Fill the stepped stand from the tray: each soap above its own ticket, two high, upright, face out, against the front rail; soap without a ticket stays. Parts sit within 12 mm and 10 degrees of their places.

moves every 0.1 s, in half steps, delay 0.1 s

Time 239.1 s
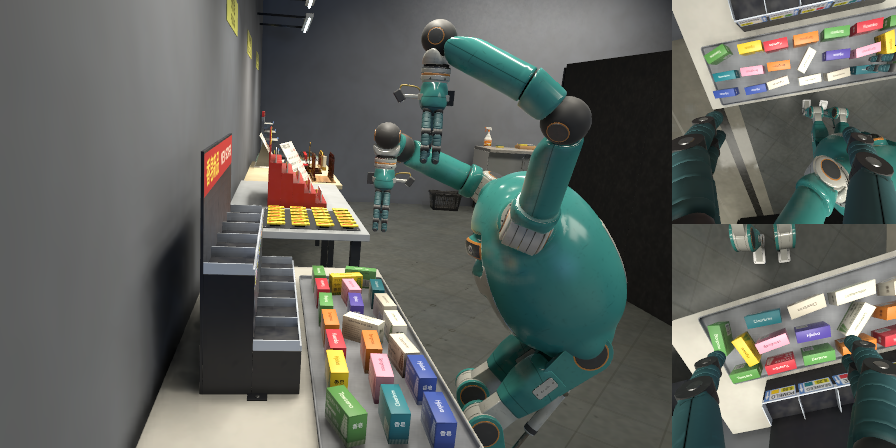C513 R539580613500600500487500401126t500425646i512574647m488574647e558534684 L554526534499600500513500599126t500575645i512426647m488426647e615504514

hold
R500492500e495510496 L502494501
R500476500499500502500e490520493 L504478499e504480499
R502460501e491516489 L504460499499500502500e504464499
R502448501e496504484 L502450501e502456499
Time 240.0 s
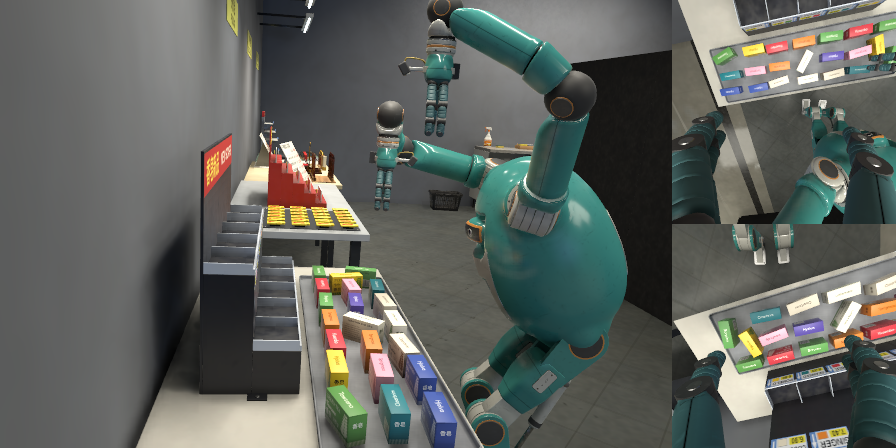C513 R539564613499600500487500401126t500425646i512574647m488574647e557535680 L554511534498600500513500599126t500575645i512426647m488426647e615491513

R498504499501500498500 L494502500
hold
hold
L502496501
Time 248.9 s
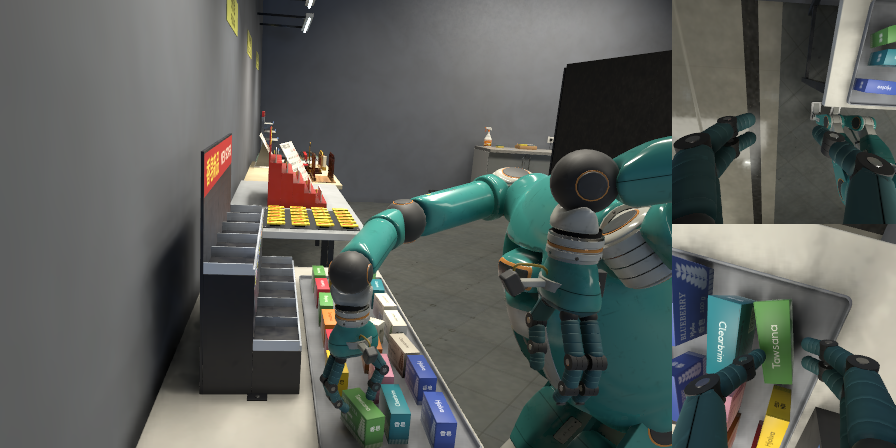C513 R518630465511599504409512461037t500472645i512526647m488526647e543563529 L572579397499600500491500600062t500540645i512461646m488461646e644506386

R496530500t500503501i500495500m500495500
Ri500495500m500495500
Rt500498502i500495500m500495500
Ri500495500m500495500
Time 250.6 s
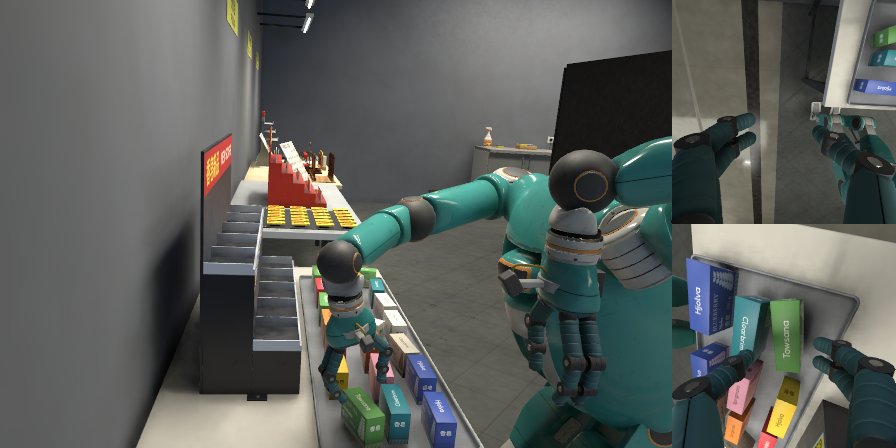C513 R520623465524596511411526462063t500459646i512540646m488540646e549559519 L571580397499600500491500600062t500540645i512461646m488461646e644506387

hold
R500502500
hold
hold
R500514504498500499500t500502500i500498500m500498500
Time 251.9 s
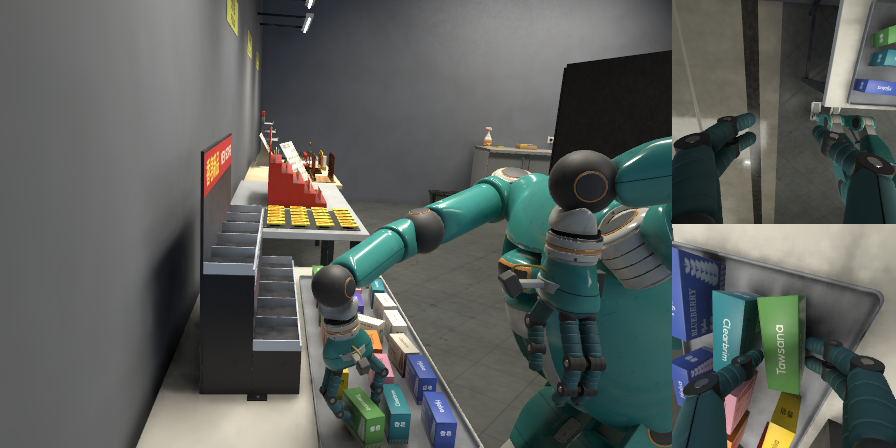C513 R520634467525596511412528462043t500470646i512530646m488530646e551565518 L571580397499600500491500600062t500540645i512461646m488461646e644506386

Rt500506500i500495500m500495500
Rt500506500i500495500m500495500
Rt500501500i500499500m500500501
Rt500504498i500498499m500498499
Rt500508497i500495498m500494498
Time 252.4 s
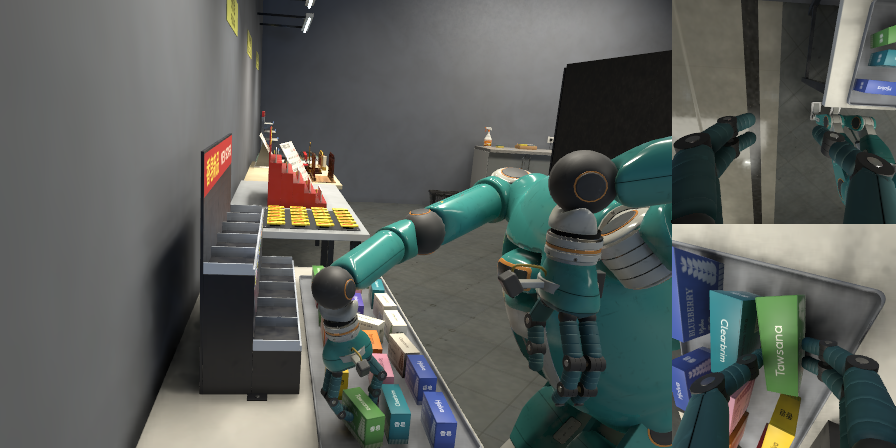C513 R520634467525596511412528462036t500474646i512527647m488527647e551565518 L571580397499600500491500600062t500540645i512461646m488461646e644506386

Rt500512496i500491498m500491497
hold
R500494500i500491498m500491498
R500474500
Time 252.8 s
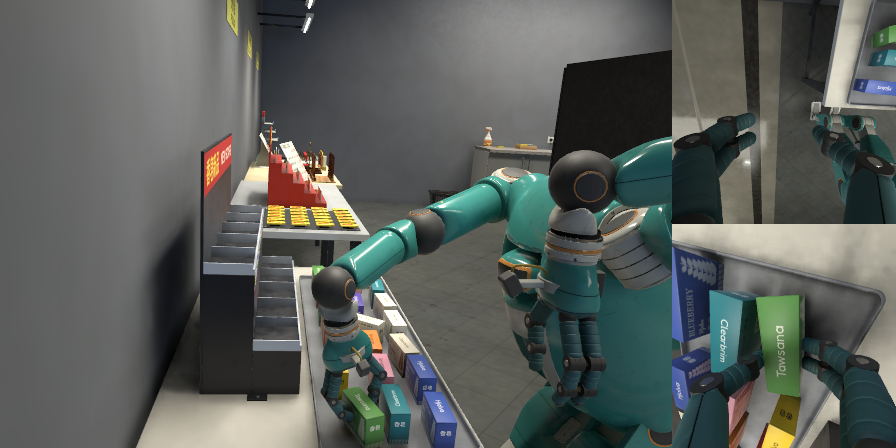C513 R520634467525596511412528462033t500476645i512526646m488526646e551565518 L571580397499600500491500600062t500540645i512461646m488461646e644507386

R498448503
R490422517500498500500e459458544
R480408532498490499500e458448550
R471418548500462500500
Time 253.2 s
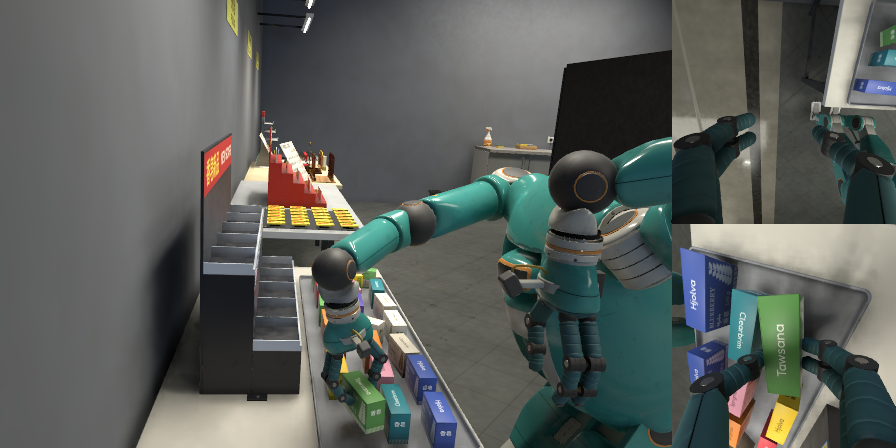C513 R518621469525596511412527461033t500476645i512526646m488526646e543557527 L571580397499600500491500600062t500540645i512461646m488461646e644507387

R465436558500432500500
R465454563500418500500
R463464566500414500500
R464474564500412500500
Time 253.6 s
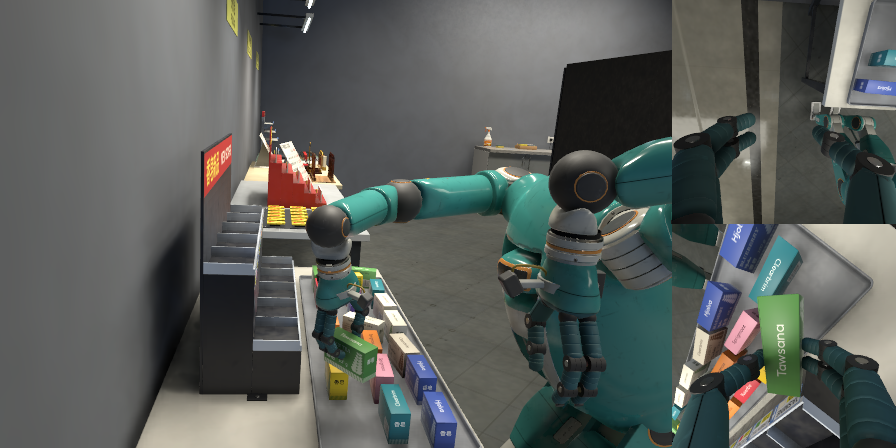C513 R511608482516596521442527423033t500476645i512526646m488526646e538550536 L571580397499600500491500600062t500540645i512461646m488461646e644507387

R465478563500412500500e477474561
R467484562502412501500e479474566
R467486562502412501500e481480574
R469492563500412500500e483486582
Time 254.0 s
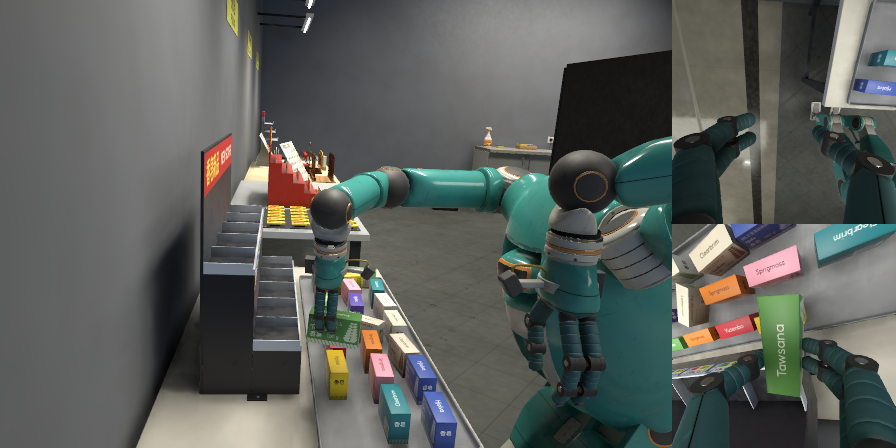C513 R503604496499596527502527404033t500476645i512526646m488526646e533545550 L571580397499600500491500600062t500540645i512461646m488461646e644507386

R468492565500412500500e487486589
R467494566500412500500e492486592
R469498567500412500500
R466496568500412500500
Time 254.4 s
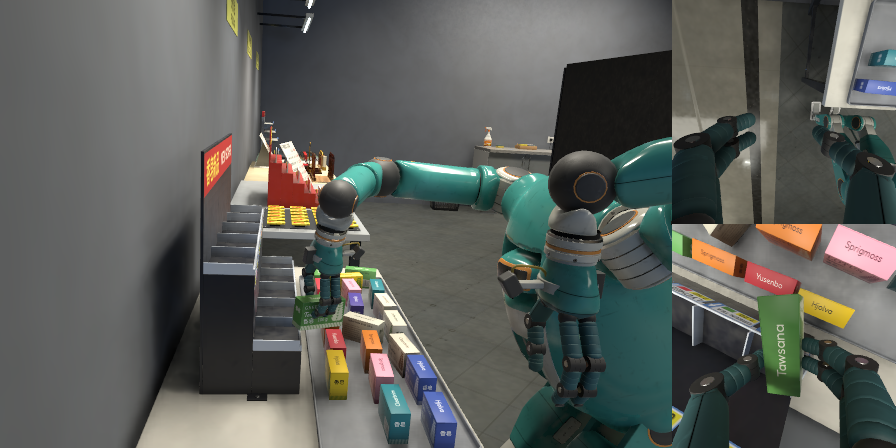C513 R495602511482596521561527425033t500476645i512526646m488526646e532543571 L571580397499600500491500600062t500540645i512461646m488461646e644507387

R467500571500414500500
R465500574500414500500
R462500575500416500500
R466498568500430500500e525496578
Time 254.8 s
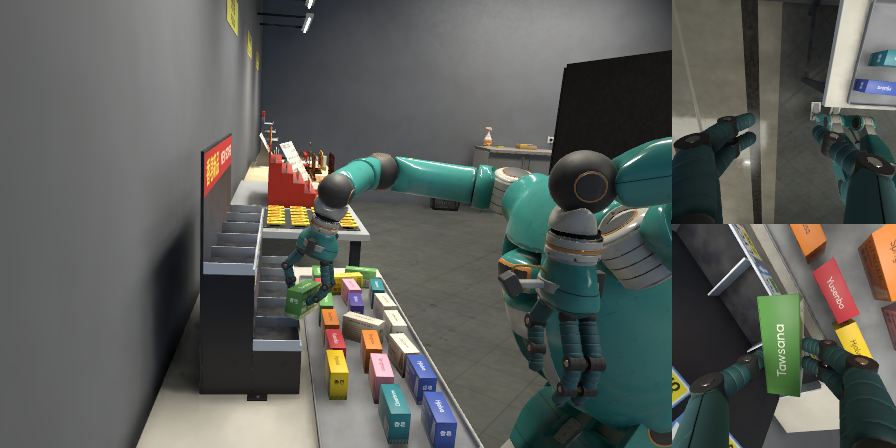C513 R488602526474596506594527477033t500476645i512526646m488526646e535543593 L571580397499600500491500600062t500540645i512461646m488461646e644507387

R473500556501448503500e522494558
R485500531501470503500
R495500509
hold
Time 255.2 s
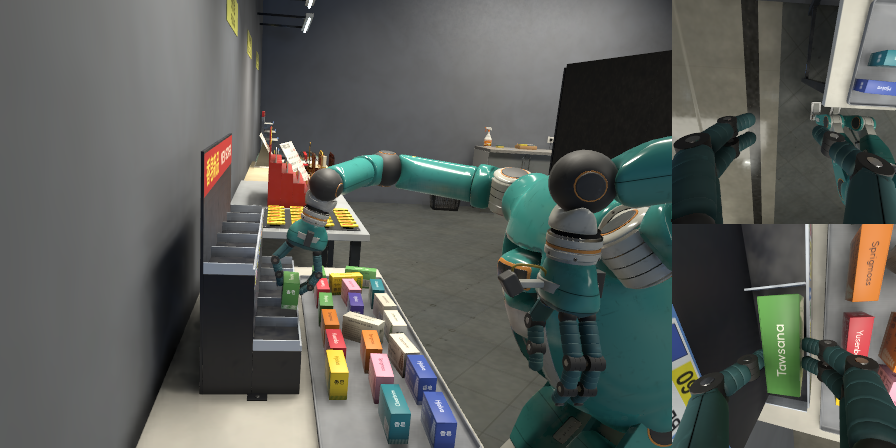C513 R483602536472596497596528509033t500476645i512526646m488526646e539543601 L571580397499600500491500600062t500540645i512461646m488461646e644506386

hold
R495502502508502493500
R491508504514502487500t500508498i500492498m500492498
R492518502
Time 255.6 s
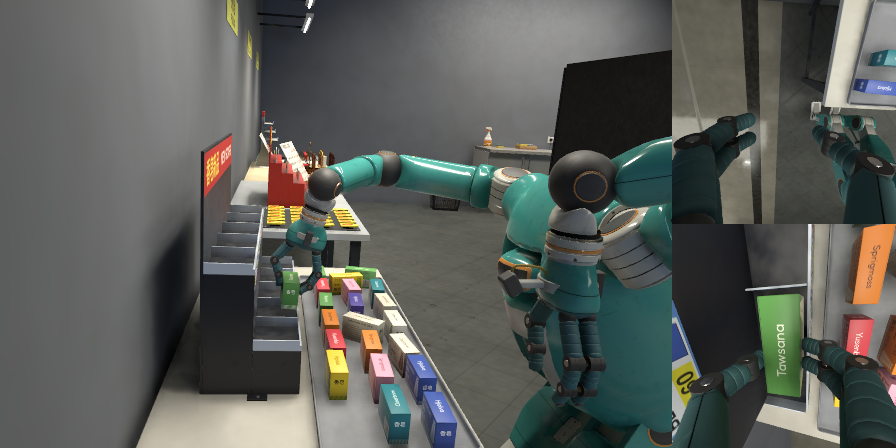C513 R482603536476597501597524509033t500476645i512526646m488526646e537543597 L571580397499600500491500600062t500540645i512461646m488461646e644506386

R497526501504500497500i500493498
R502534501t500508498m500493498
R502536501t500507498
R502528501
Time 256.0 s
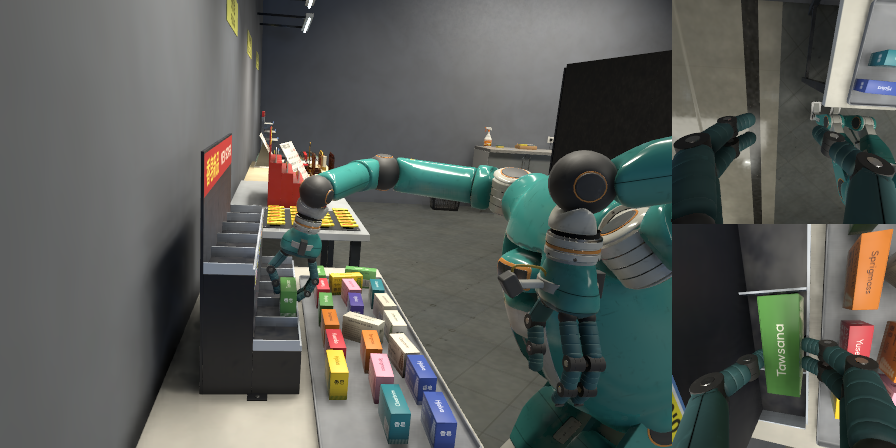C513 R482609536478598504597521510033t500476645i512526646m488526646e536546596 L571580397499600500491500600062t500540645i512461646m488461646e644506386

R503516499
hold
R500506500
hold
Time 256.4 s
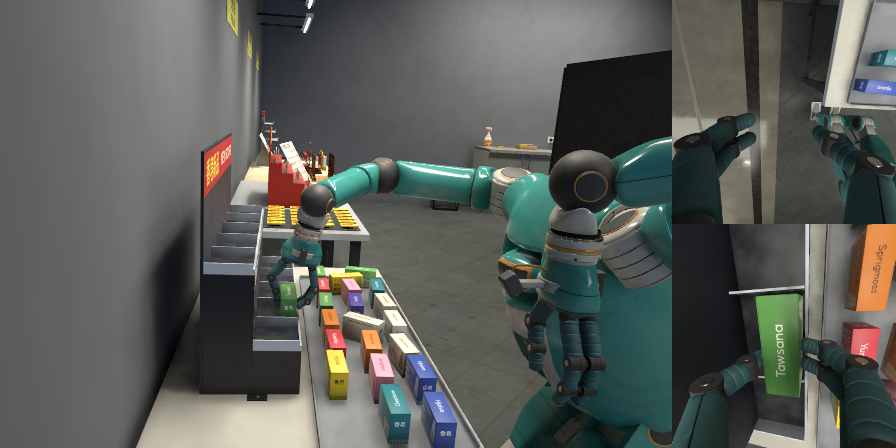C513 R482612536478597504597522510033t500475645i512525646m488525646e536547596 L571580397499600500491500600062t500540645i512461646m488461646e644506386

hold
R500504500t500506499i500496500m500496500
Rt500502500i500499500m500499500
R500502500t500499500i500501500m500501500
Rt500498500i500502500m500502500
Rt500497500i500503500m500503500
R500498500t500496500i500504500m500504500
R500482500t500488500i500512500m500512500
R500462500
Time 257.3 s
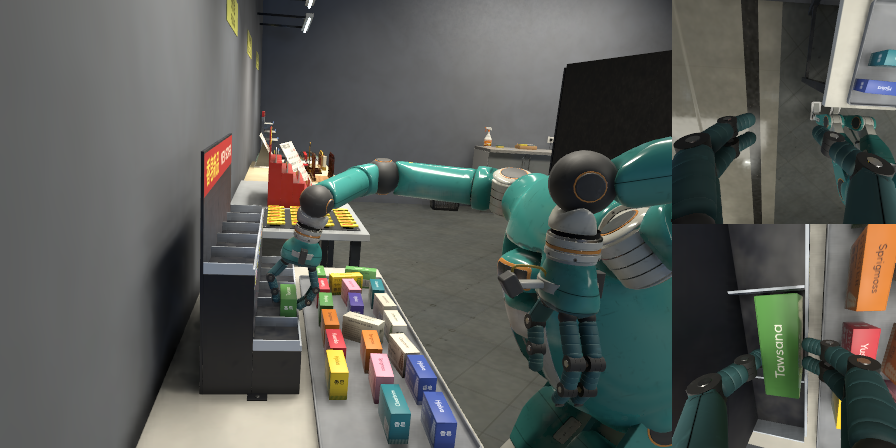C513 R482612536478598504597521510041t500471646i512529646m488529646e536546596 L571580397499600500491500600062t500540645i512461646m488461646e644506386

R502440501t500491500
R507430499
R523446499501500494500
R544472499500500488500e506476510
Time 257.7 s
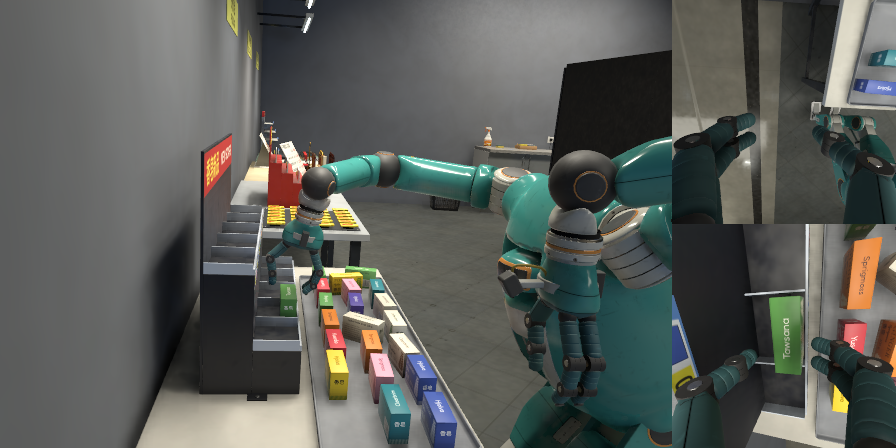C513 R483599536478598503597521510060t500461646i512538646m488538646e537541597 L571580397499600500491500600062t500540645i512461646m488461646e644506386

R561504498497500480500
R575528497499498474500i500501501
R576546495498498471500
R571554492498500471500m500500501
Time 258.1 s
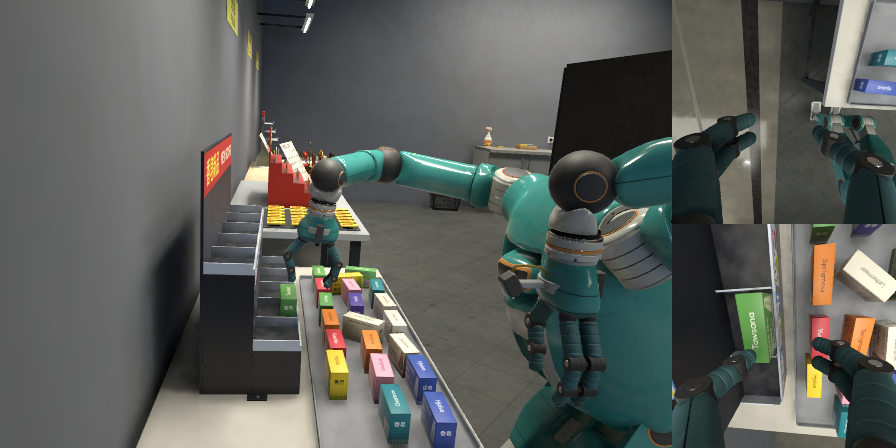C513 R498601536494600502599506510061t500460646i512539646m488539646e538542600 L571580397499600500491500600062t500540645i512461646m488461646e644507387

R556566486499500474500
R540572481499500481500
R523566479499500490500
R511552481e494522483
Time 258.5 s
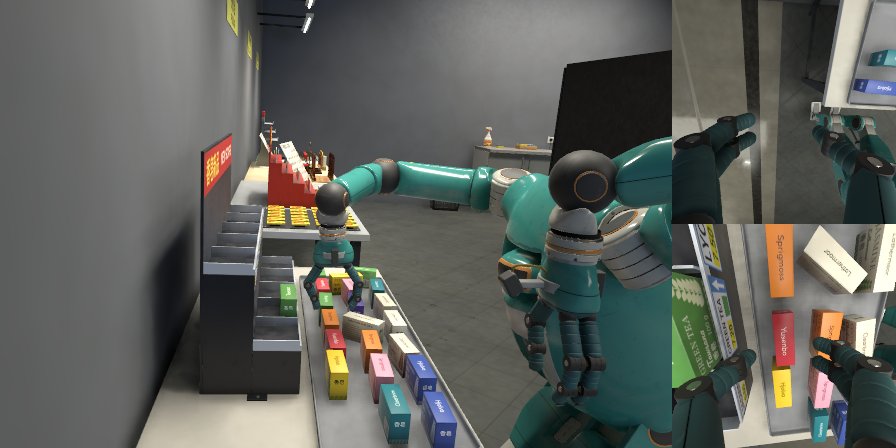C513 R509615532510599501599490510062t500460646i512539647m488539647e537551597 L571580397499600500491500600062t500540645i512461646m488461646e644507387

R504528489
hold
R500502500 L500500500
hold
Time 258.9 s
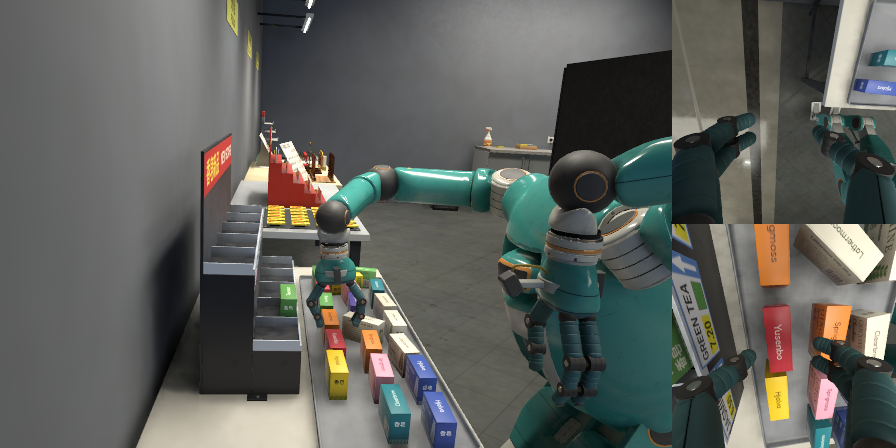C513 R510621530510599501599490510062t500460646i512539647m488539647e536552596 L571580397499600500491500600062t500540645i512461646m488461646e644507386

R500502500t500504500i500496500m500496500
R498514499t500505500i500495500m500495500
R496532500501498498500t500505500m500495500
R494544499t500505500i500495500m500495500
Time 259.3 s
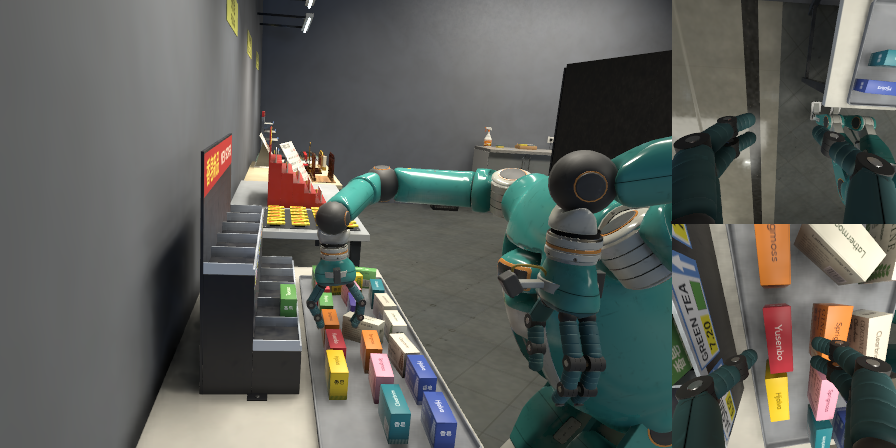C513 R510623530511599501599489511055t500464646i512536647m488536647e536554595 L571580397499600500491500600062t500540645i512461646m488461646e644507386

R496546500t500505500i500495500m500495500
R497540501t500505500i500495500m500494500
R500530500t500505500i500494500m500494500
R500520500t500505500i500494500m500494500
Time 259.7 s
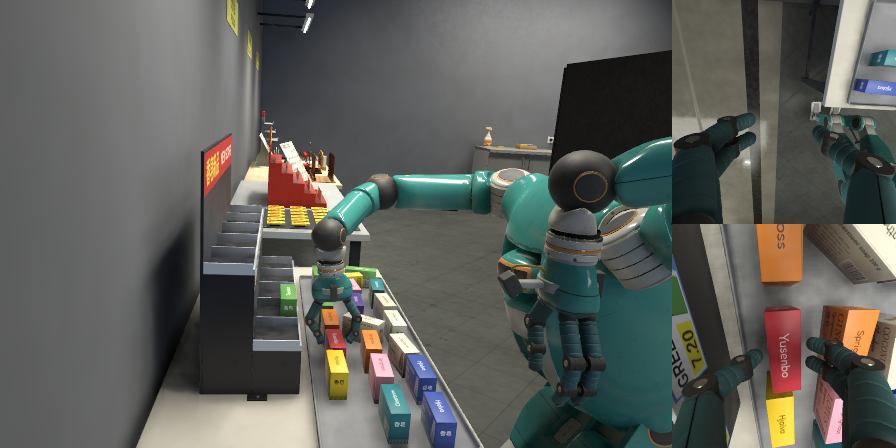C513 R509632530511599501599489511045t500469646i512531647m488530647e536559594 L571580397499600500491500600062t500540645i512461646m488461646e644507386

R500512500t500505500i500494500m500494500
Rt500505500i500494500m500494500
Rt500505500i500494500m500494500
R500500500t500501500i500494500m500499500
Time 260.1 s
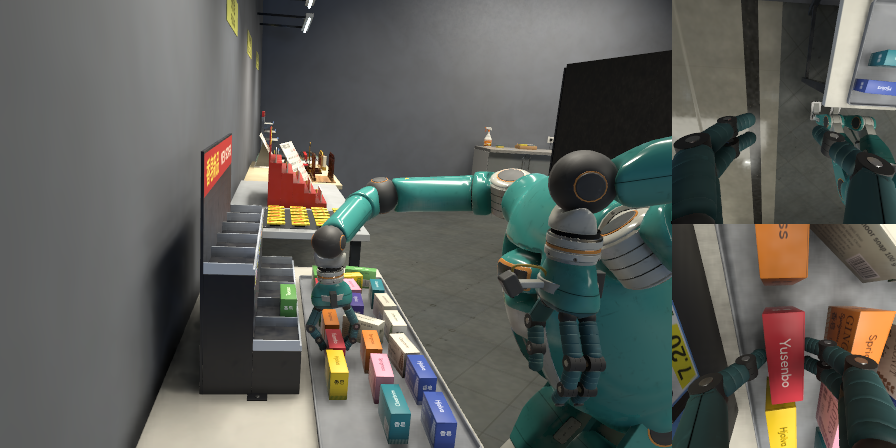C513 R509634530511599501599489511033t500474646i512525647m488524647e536559594 L571580397499600500491500600062t500540645i512461646m488461646e644507386

Rt500504499i500497499m500497499
R500496500t500507498i500496498m500494498
R500476500t500511496i500494497m500492497
R500448500500506500500t500510497
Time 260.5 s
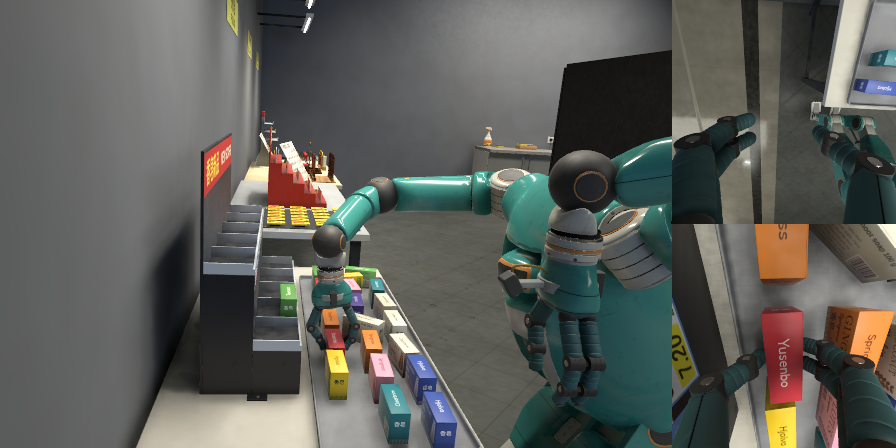C513 R509632530511599501599489511032t500474646i512524647m488523647e536558594 L571580397499600500491500600062t500540645i512461646m488461646e644507386

R500424504499534502500t500511497i500493498e502456517
R501414507500564500500t500510497m500492498e508450527
R499414513500580500500e509454528
R498422520500586500500e514458533
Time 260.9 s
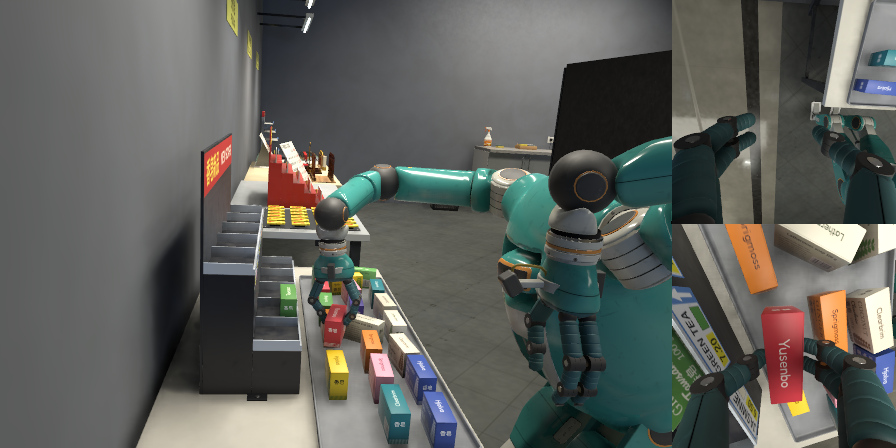C513 R509615532510599497595490471031t500475645i512524646m488523647e537549599 L571580397499600500491500600062t500540645i512461646m488461646e644507386

R498434531500586500500e521464544
R499450543501586498500e525470546
R496474555501586498500e531478554
R495494562500586500500e535486556
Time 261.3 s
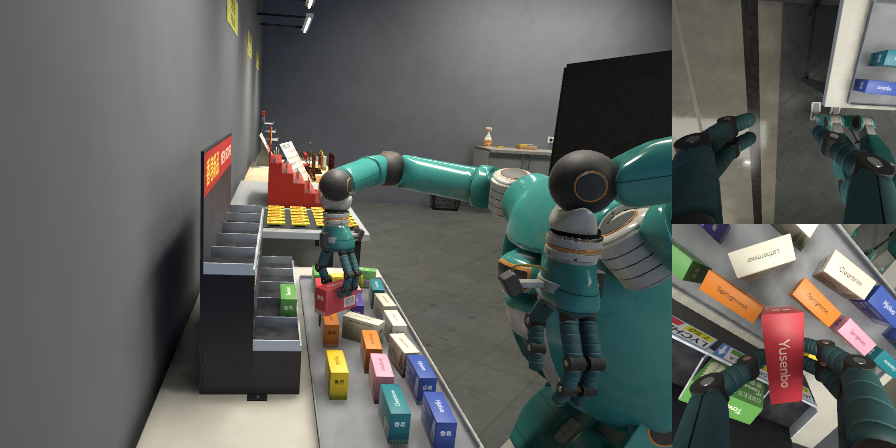C513 R509604540506599492558490419031t500475645i512524646m488523647e543542610 L571580397499600500491500600062t500540645i512461646m488461646e644507387

R493506565498588499500e538492556
R489508565498590499500e535494547
R483504562500588500500e531492538
R479500562501588498500e528492532
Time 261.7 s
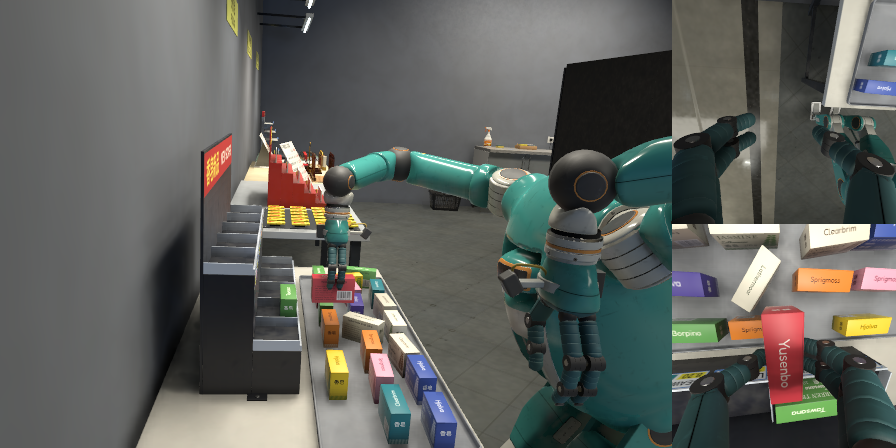C513 R506605554499599489496489401031t500475645i512524646m488523647e551540620 L571580397499600500491500600062t500540645i512461646m488461646e644507387

R471492559501588498500e525486525
R462488555500590500500
R451486546500590500500
R441488536500588500500
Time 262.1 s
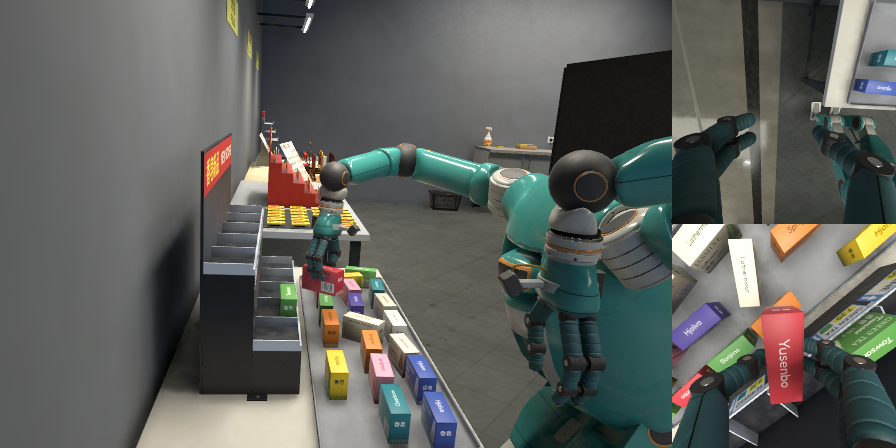C513 R498603567493599492434489425031t500475645i512524646m488523647e554538624 L571580397499600500491500600062t500540645i512461646m488461646e644506386

R431492521500586500500
R426498509500584500500
R431502500502572501500e464502454
R443504495502556501500e467500456
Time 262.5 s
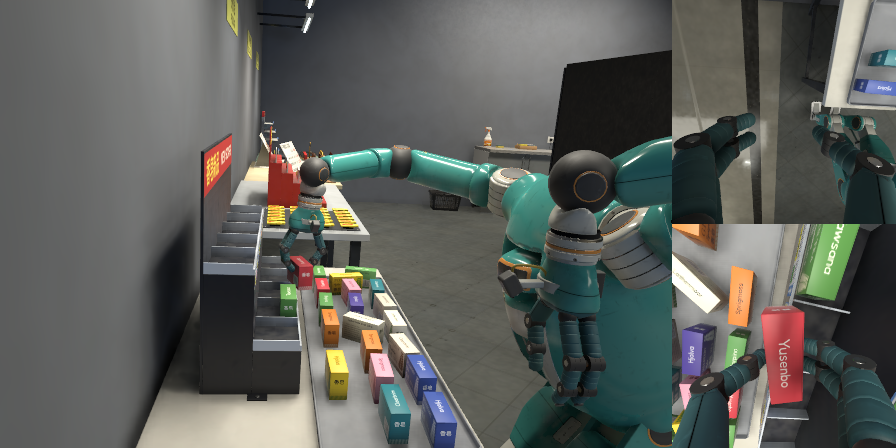C513 R483602570490599498403490477031t500475645i512524646m488523647e548540616 L571580397499600500491500600062t500540645i512461646m488461646e644506386

R465502496499532502500
hold
hold
R501500498502500501500
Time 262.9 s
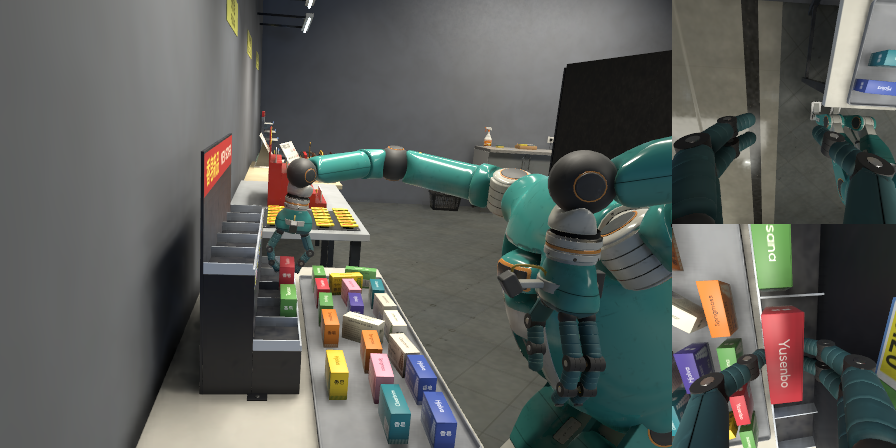C513 R479603569489599499401489491031t500475645i512524646m488523647e545540613 L571579397499600500491500600062t500540645i512461646m488461646e644507387

R501500498
hold
R500502500
R502514497501498498500t500508498i500495499m500494499
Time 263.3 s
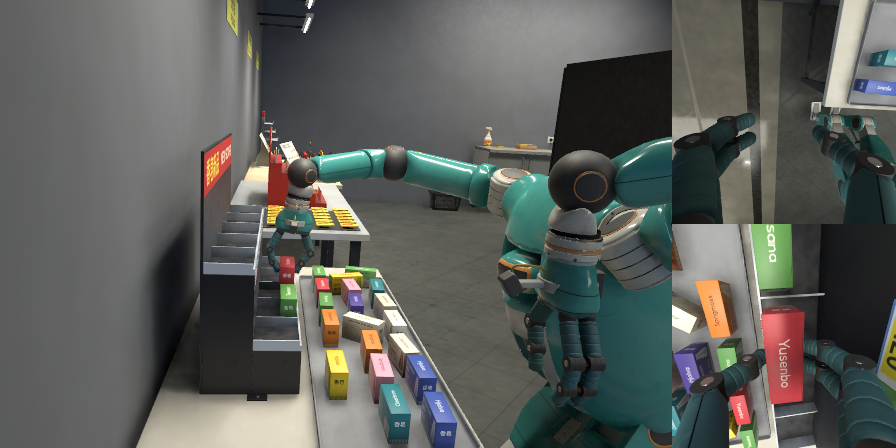C513 R478603569489599500401489491031t500475645i512524646m488523647e545540613 L571580397499600500491500600062t500540645i512461646m488461646e644507387

R504528493502496497500
R503534495t500507498i500496499
R501530498
R503522499t500506498m500495498
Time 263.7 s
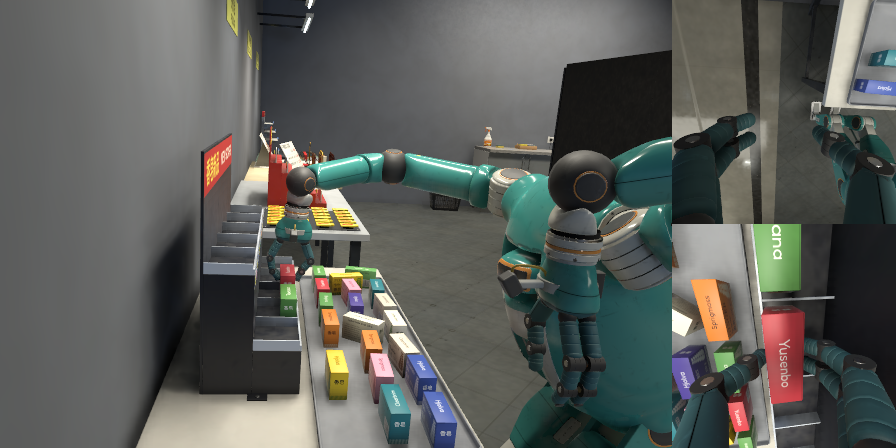C513 R479610568490600500401490489032t500475645i512524647m488524647e544543612 L571580397499600500491500600062t500540645i512461646m488461646e644507387

R503514499
Rm500495499
hold
hold
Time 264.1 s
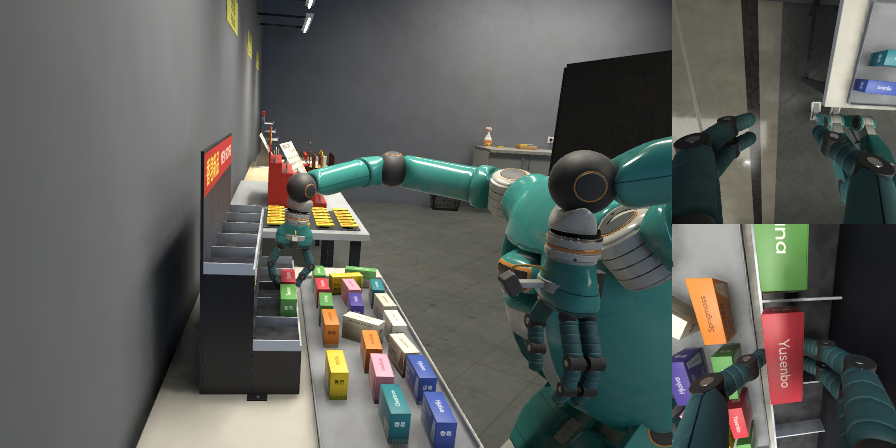C513 R479611568490600500401490489032t500475645i512524646m488524647e544544612 L571580397499600500491500600062t500540645i512461646m488461646e644507387

Rt500503500i500498500m500498500
Rt500499500i500499500m500500499
R500498500t500498500i500502500m500501500
R500494500t500497500i500503500m500503500
R500478500t500497500i500504500m500504500
R502458501t500493500i500508500m500509500
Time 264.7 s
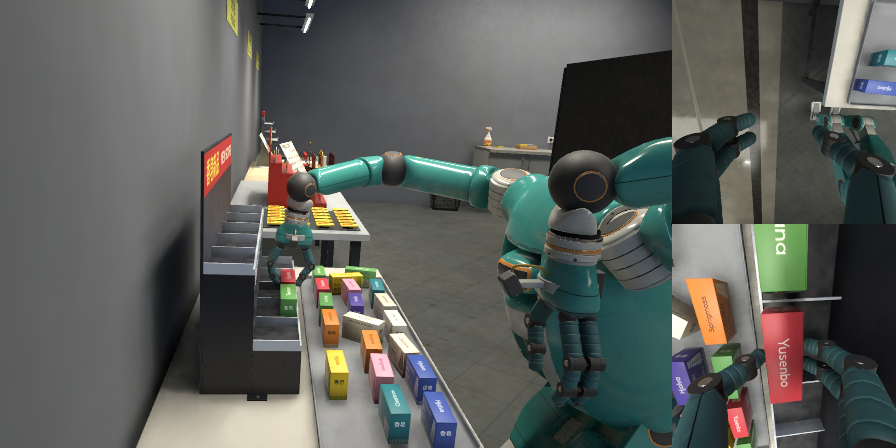C513 R479610568490600500401490489037t500472646i512526647m488525647e544543612 L571580397499600500491500600062t500540645i512461646m488461646e644507387

R504438500t500489500i500512500m500513500
R513432501500496500500t500490500
R539456497500486500500e519474522
R565494495500472500500e531482538
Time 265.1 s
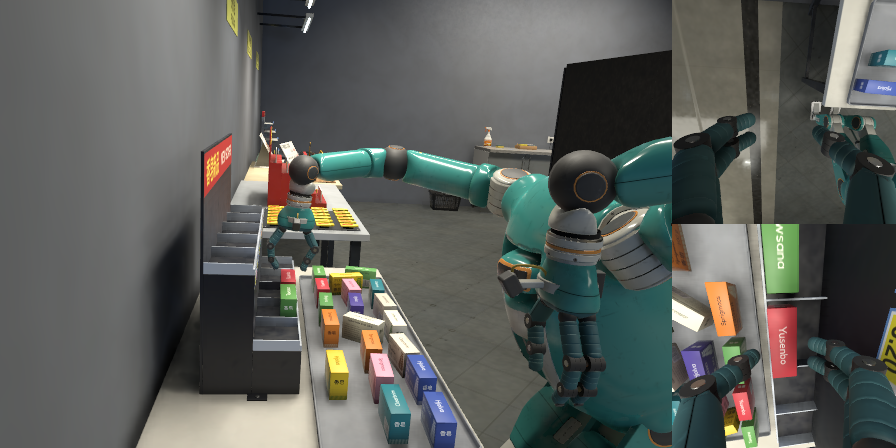C513 R482597568490599500401490487058t500462646i512537647m488537647e547537615 L571580397499600500491500600062t500540645i512461646m488461646e644507387

R585530493498456499500
R597552491498444499500i500501500
R598562489498438499500
R597562486498436499500
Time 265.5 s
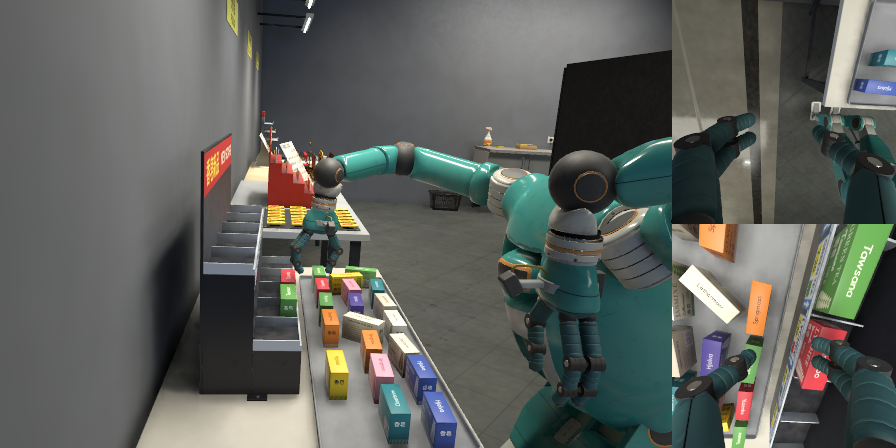C513 R501605566490599496412490453061t500460646i512538647m488539647e556539625 L571580397499600500491500600062t500540645i512461646m488461646e644507386

R598558482498440499500
R594552480498446499500e522504522
R579544487498458499500
R559532497498472499500
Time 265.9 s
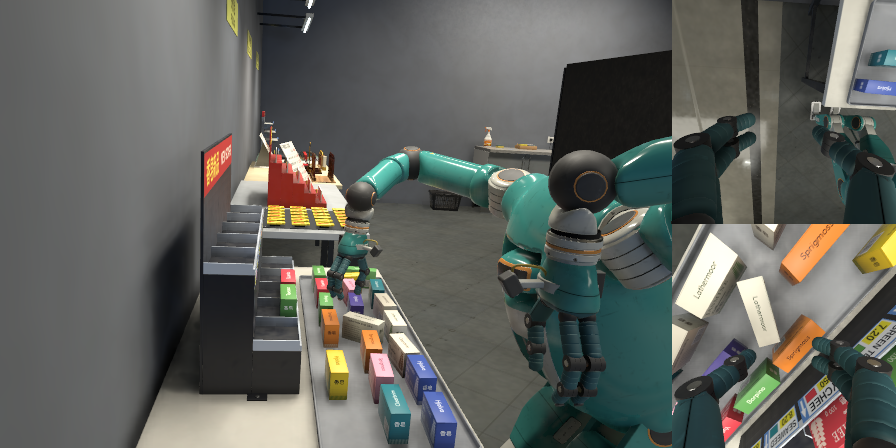C513 R521617562493599491440489421061t500460646i512539647m488539647e561541630 L571579397499600500491500600062t500540645i512461646m488461646e644506386

R532518500501486498500
hold
R500500500
hold
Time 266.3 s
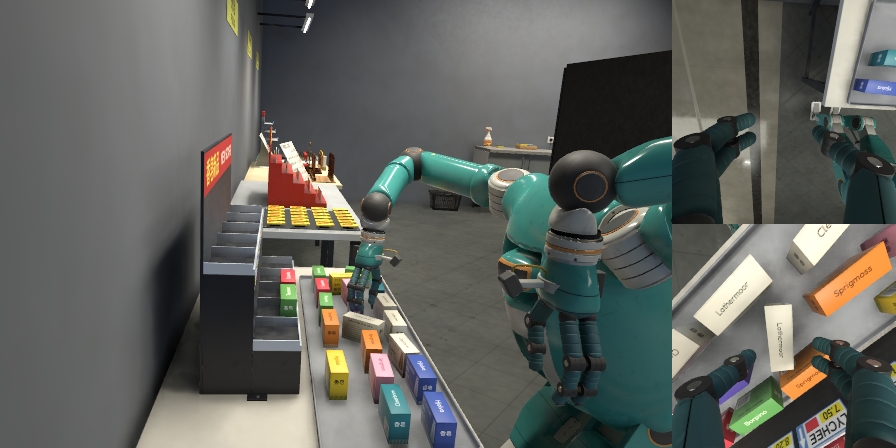C513 R527620562494599491448490415061t500460646i512539647m488539647e562541631 L571580397499600500491500600062t500540645i512461646m488461646e644506386

R499502502t500504500i500496500m500496500
R500516500t500505500i500495500m500495500
R502532501498500499500t500505500i500495500
R502542501t500505500i500495500m500495500
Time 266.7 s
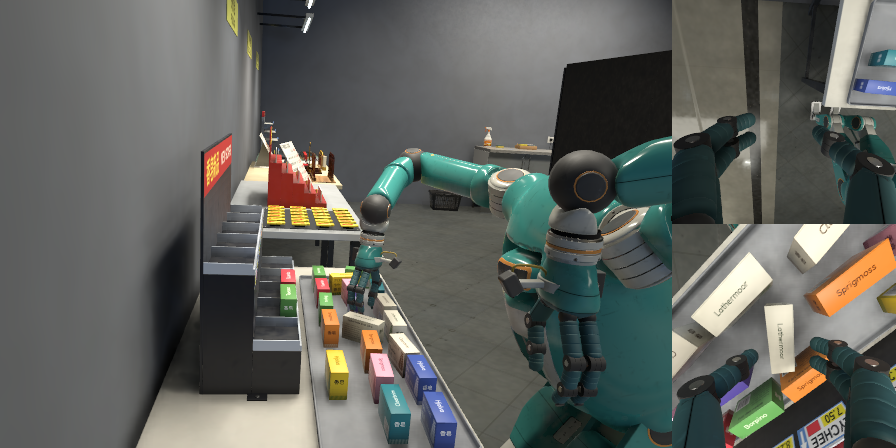C513 R527624562495599491448490415054t500464646i512535647m488535647e561543631 L571580397499600500491500600062t500540645i512461646m488461646e644506386

R502546501t500505500i500495500m500495500
R500540500t500505500i500495500m500495500
R500530500t500506500i500495500m500495500
R500520500t500506500i500495500m500494500
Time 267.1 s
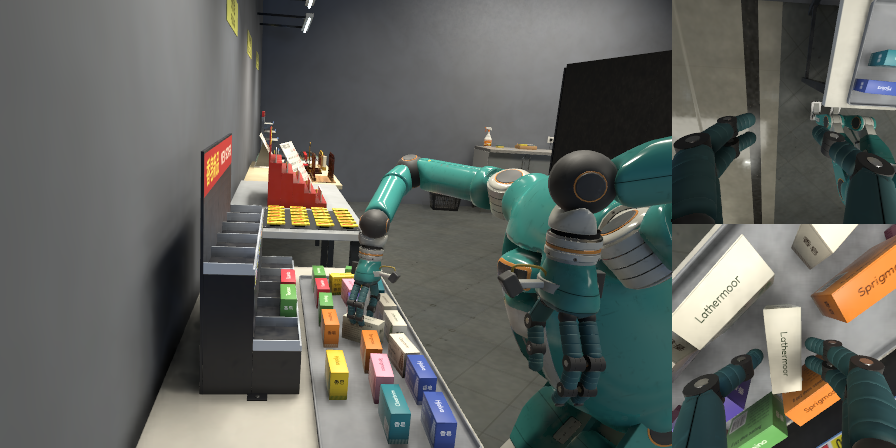C513 R527632562495599491448490415043t500470646i512530647m488530647e560547630 L571580397499600500491500600062t500540645i512461646m488461646e644506386

R500512500t500506500i500495500m500494500
Rt500506500i500494500m500494500
Rt500506500i500495500m500494500
Rt500502499i500499499m500498499
Rt500505498i500497499m500496499
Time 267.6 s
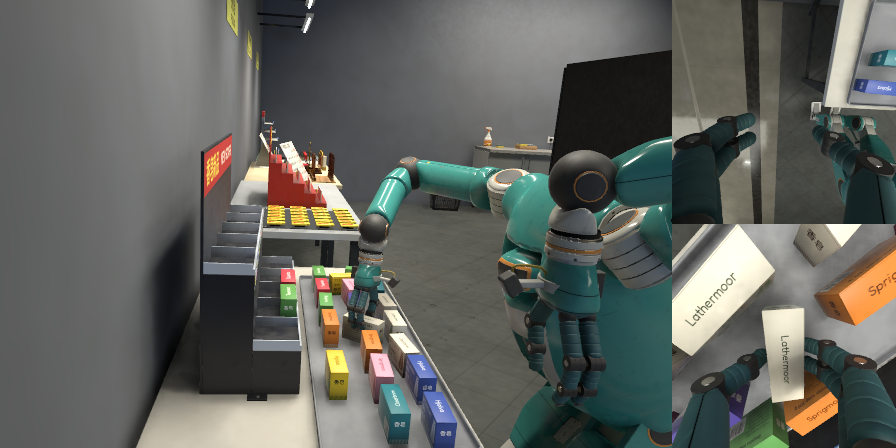C513 R527634562495599491448489415033t500475646i512525647m488525647e560548630 L571580397499600500491500600062t500540645i512461646m488461646e644506386

R500496500t500508497i500494498m500494498
R500474500t500510497i500493498m500493498
R499446497
R499418493m500492498
R499400486500502500500
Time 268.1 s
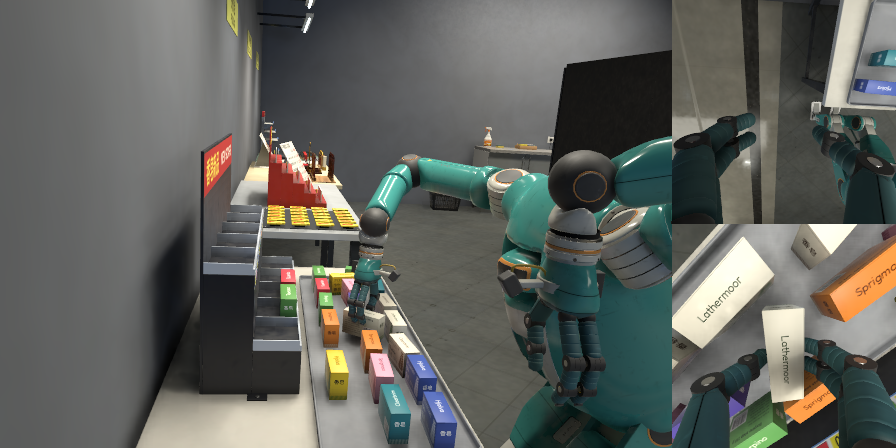C513 R528626562495599491448489415032t500476645i512525646m488525647e561543631 L571580397499600500491500600062t500540645i512461646m488461646e644506386

R495408465500510500500e487462483
R491432442500520500500e463474463
R487458413501534498500
R485474393501546498500
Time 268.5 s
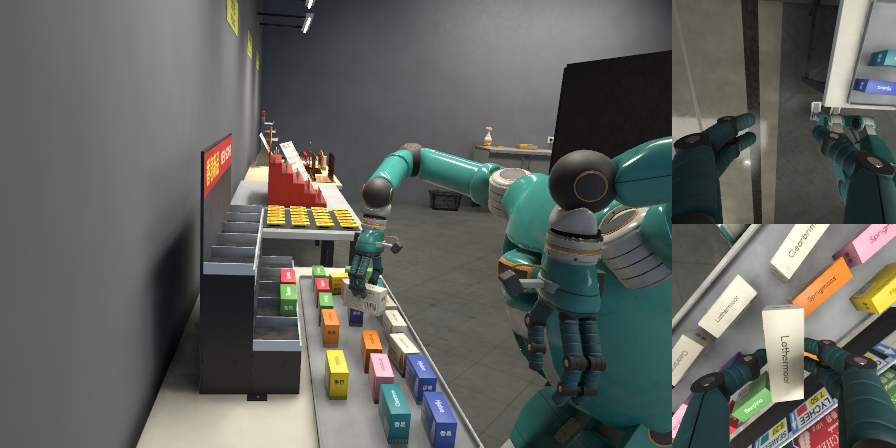C513 R526608552494599491439489422032t500476645i512525646m488524647e554538623 L571580397499600500491500600062t500540645i512461646m488461646e644507386

R482480385500552500500
R479482387500556500500
R460484400500556500500
R441486414500554500500e458496403
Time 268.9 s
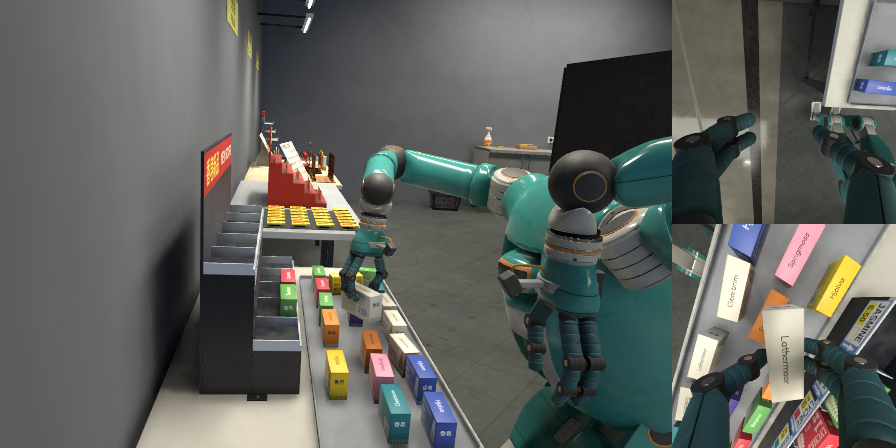C513 R521604527491599495413490451032t500476645i512525646m488524647e539540601 L571580397499600500491500600062t500540645i512461646m488461646e644507386

R418492433499550502500e470496414
R398496449499546502500e478500421
R390498463499534502500
R394500472500518500500
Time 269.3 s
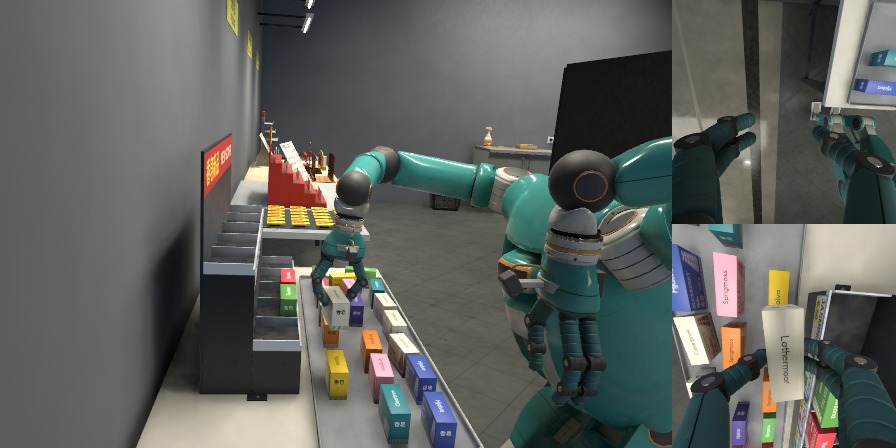C513 R502602514490599498402490486032t500476645i512525646m488524647e533540583 L571579397499600500491500600062t500540645i512461646m488461646e644506386

R411500482499506502500
R432500489
R463500497
hold
